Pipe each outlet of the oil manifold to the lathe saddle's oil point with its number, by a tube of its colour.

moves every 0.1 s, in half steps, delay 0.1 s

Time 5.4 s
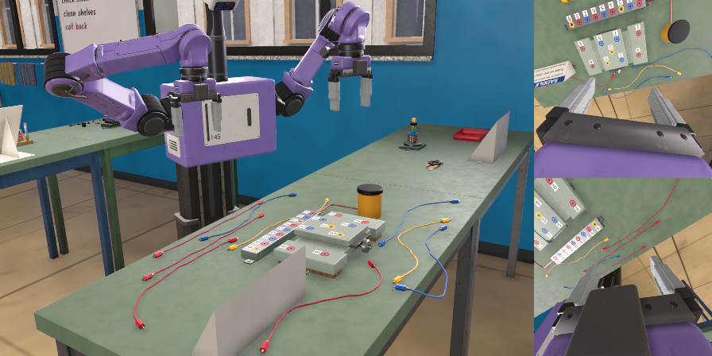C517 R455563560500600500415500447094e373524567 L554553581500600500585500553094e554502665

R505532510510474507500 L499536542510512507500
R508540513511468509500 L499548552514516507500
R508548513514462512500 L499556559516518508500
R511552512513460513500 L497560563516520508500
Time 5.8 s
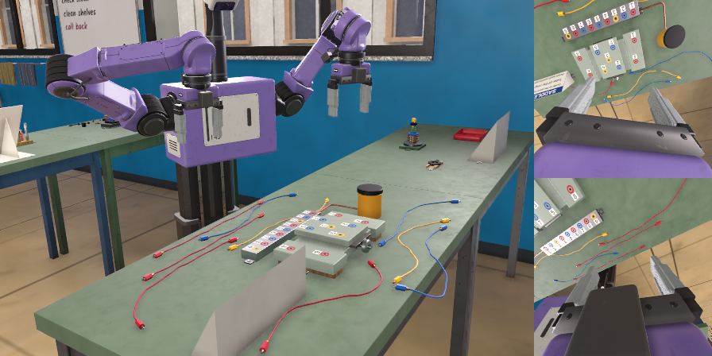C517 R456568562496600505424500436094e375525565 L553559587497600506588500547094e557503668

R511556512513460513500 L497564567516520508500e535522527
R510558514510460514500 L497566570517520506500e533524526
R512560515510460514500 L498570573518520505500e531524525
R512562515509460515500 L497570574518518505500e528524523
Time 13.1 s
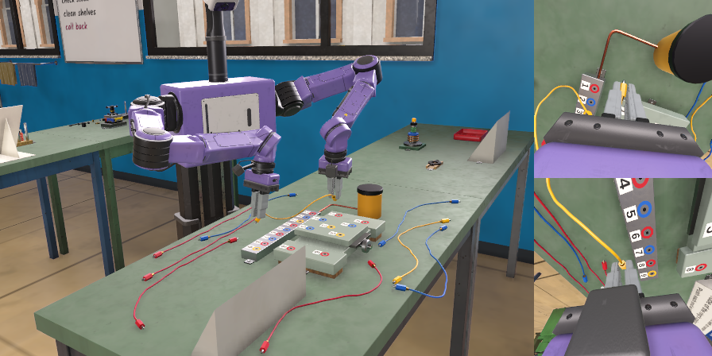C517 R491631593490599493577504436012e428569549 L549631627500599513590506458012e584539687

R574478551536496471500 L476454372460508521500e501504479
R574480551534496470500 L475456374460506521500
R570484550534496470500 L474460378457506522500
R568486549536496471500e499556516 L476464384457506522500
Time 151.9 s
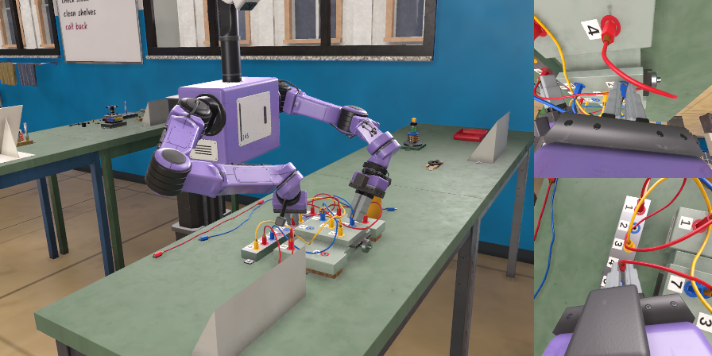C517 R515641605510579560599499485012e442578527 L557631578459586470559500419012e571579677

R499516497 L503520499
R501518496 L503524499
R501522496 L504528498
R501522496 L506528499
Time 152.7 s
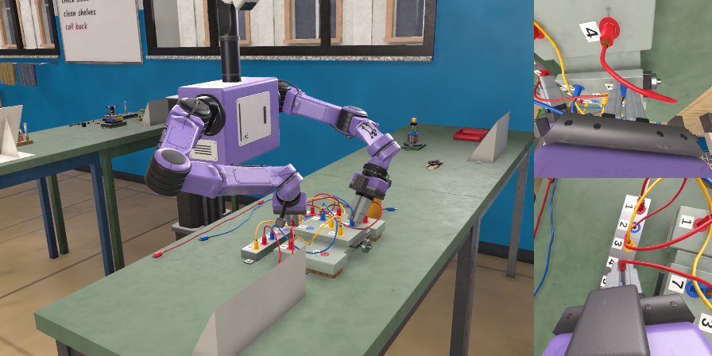C517 R515642605510579561599499485012e442579527 L557632578458586469559500419012e570580677

R498500499 L500500500e499502504
R500498500 L499498502
L499498502501500498500
hold
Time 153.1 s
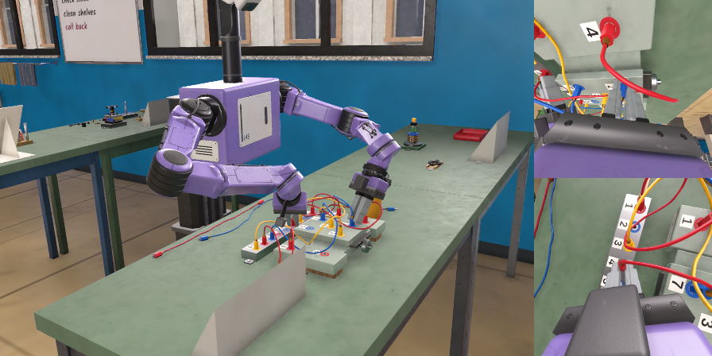C517 R515642604509580560599500485012e442578527 L557632578459586471559500419012e570580677

hold
R500498500500500500515 L499498502500500500515
hold
hold
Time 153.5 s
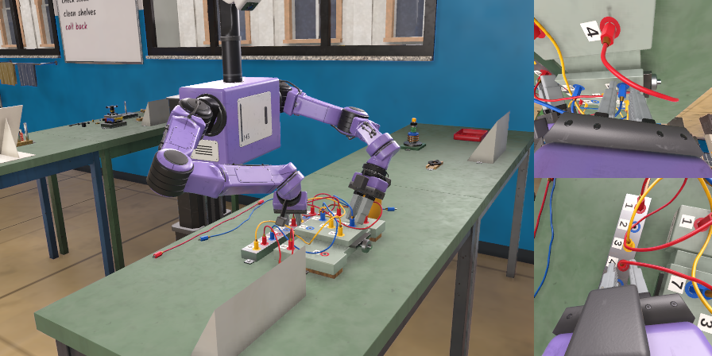C517 R515642604509580559599500485027e442578527 L557632578460586470559500419027e570580678

hold
R498500499 L503500499
R498490492 L508490503
R497478483 L512476508
R495458471 L521454516501502498500
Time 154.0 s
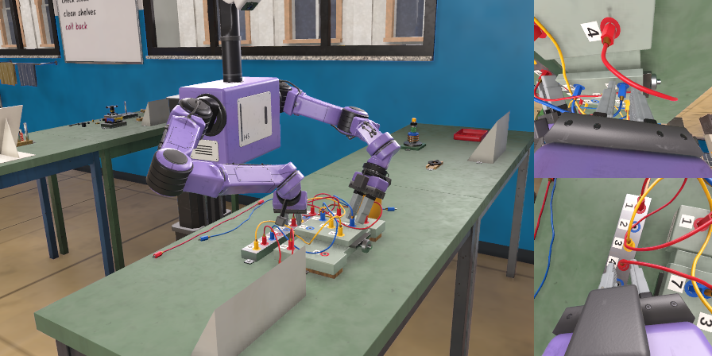C517 R515641604509580559599500485027e441577527 L557631578460587470559500419027e571579678

R493442460 L526436522503502495500
R493422452 L532416524505504492500e515452514
R492410454 L534408525507506490500e512446510
R494406462 L542422535508506488500e512454515
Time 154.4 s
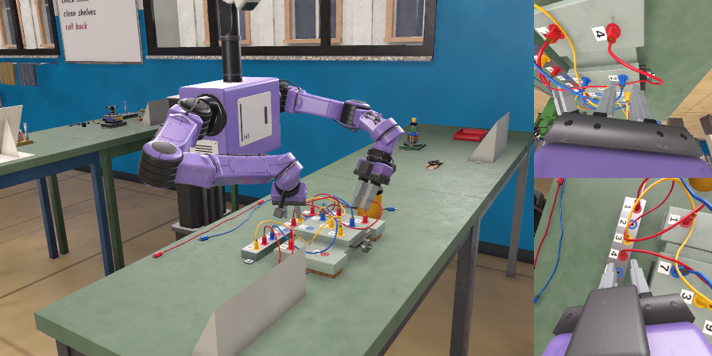C517 R514631597509580559599500485027e436572526 L561621581462588472558499419027e573573680

R494410472 L550444547507506486500
R498424482 L559472563507506486500
R499440490 L567488573508506488500
R500458493 L575504580508506488500e513496556
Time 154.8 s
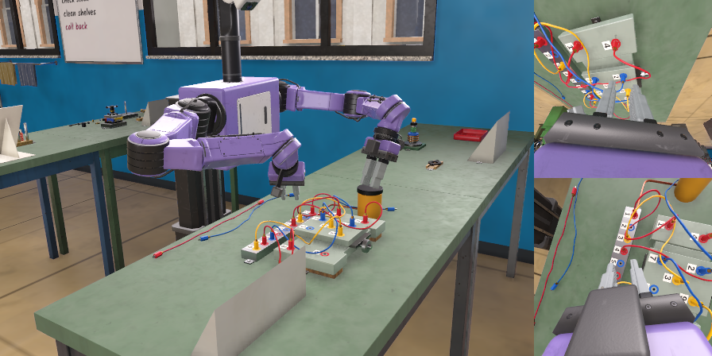C517 R513615591509580559599500485027e431566526 L570609589468592477555498416027e576565685

R501472496 L578514585508506488500
R499484497 L581524589509506487500
R500490500 L581528591509506487500e507504562
L583532592509506487500e504512560
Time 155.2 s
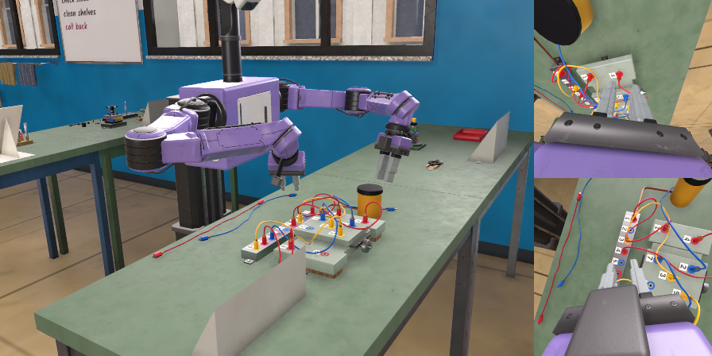C517 R513609590509580559599500485027e430564526 L584611605475595483552498414027e578565696

R501498503 L584536595508506488500
R501502503 L586538595508506488500
R501504506 L586540595509506487537
R499506504 L585540596507506486500e497514548
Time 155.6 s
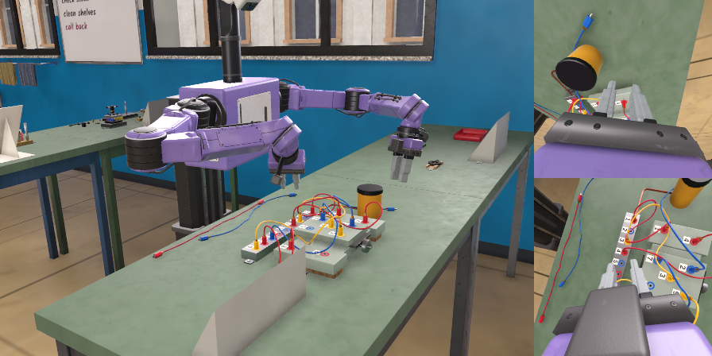C517 R513608590509580559599500485027e431564526 L599617622482598488548498412027e578566707

R499506504 L584540595507506486500e493518551
R499506504 L582540594507506486500e493518543
R501508506 L580540590509506487500e492512538
R502508504 L577538586509506487500e493514529
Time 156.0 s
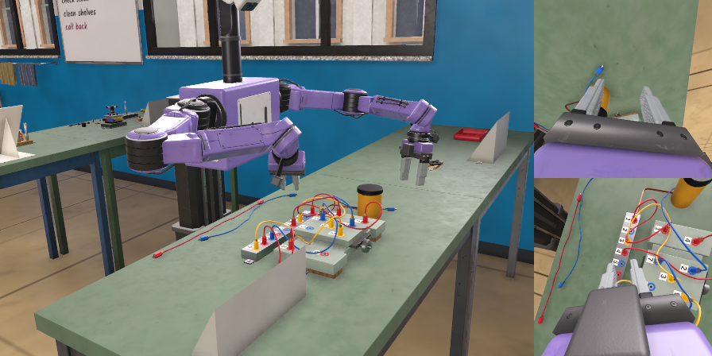C517 R513610591509580559599500485027e431564526 L616626642491599494544498410064e577569717

R501508503 L576538585508506488500
R501506503 L570534579507506486500
R499506504 L563532572507506486500
R499506504 L553528561506506487500
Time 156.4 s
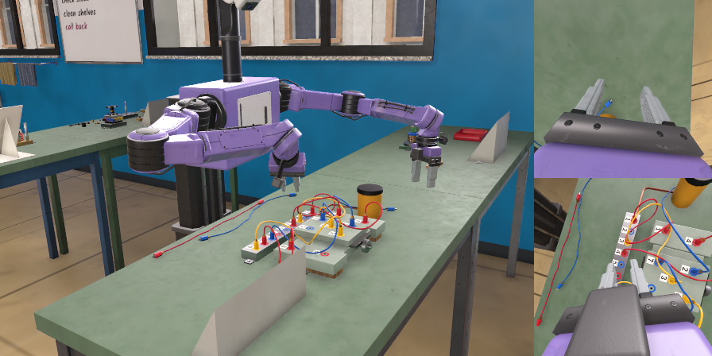C517 R514611592509580559599500485027e432565526 L629632657498600499540499409064e576571722

R501506503 L544522550505504492500
L526514529
R500502500
hold
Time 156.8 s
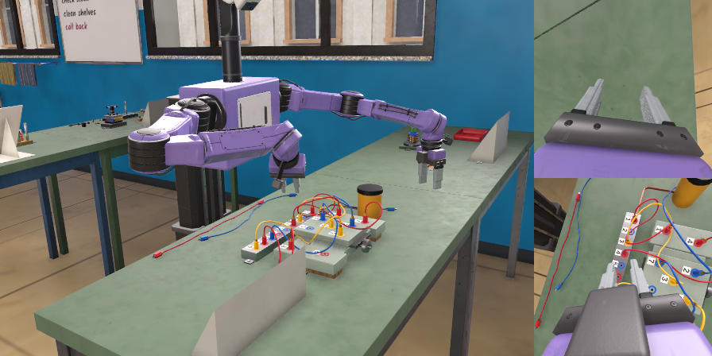C517 R514612593509580559599500485027e432565526 L636636665503600502538500408064e575572723

hold
L500498500
B499500499
B492500494
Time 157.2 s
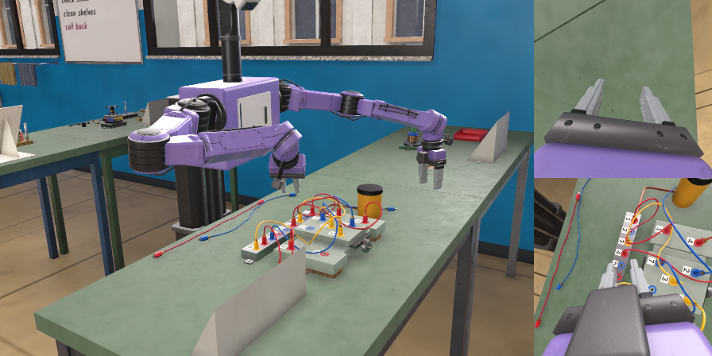C517 R514612593509580559599500485027e432565526 L636636665503600502538500408064e575572723

B478500484
B462501472
L489492502 B449502462
R485496505 L487490501 B443502457
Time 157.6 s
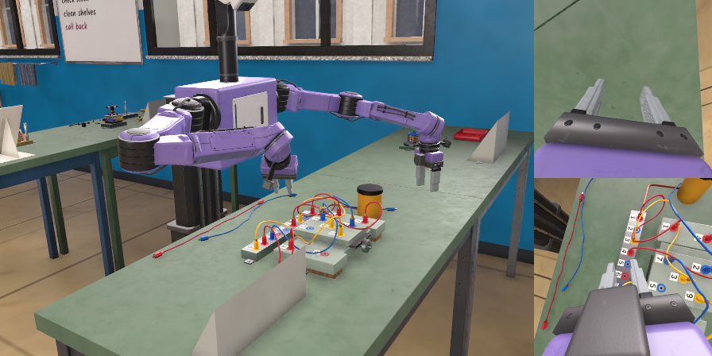C517 R505612594511580559598501481027e420565531 L631637662503600502535501406064e571572722

B442502458
B447502462
B456501468
B470501479
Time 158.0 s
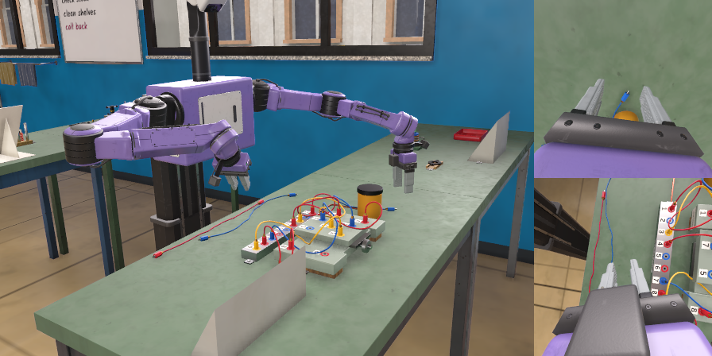C517 R475612603519580557595500469027e384565550 L608635654504600501523500403064e558572721

B486500490
L506504499
R509502494
hold
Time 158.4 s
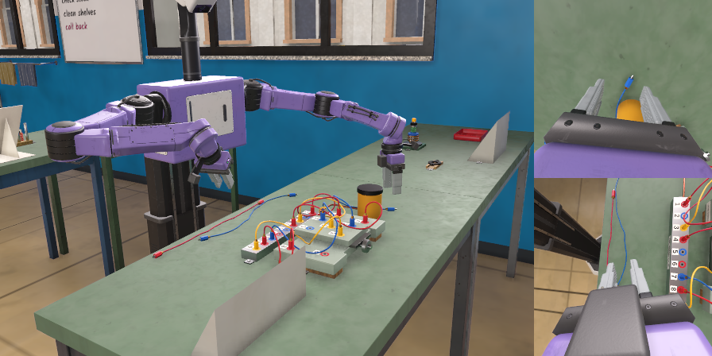C517 R466612607521580556594500465027e373565557 L601635652504600501519500402064e553572721

hold
hold
hold
hold
